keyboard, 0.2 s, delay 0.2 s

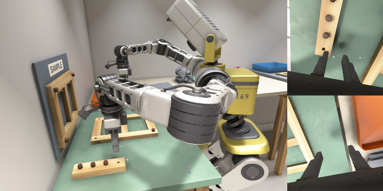R -122 277 962, 0 100 0, -15 0 99, 60. L -109 340 506, 1 100 0, -16 0 99, 32. Base. Camera 408, -2 32 95, 100 5 0

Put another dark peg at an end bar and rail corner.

L> a4 s6
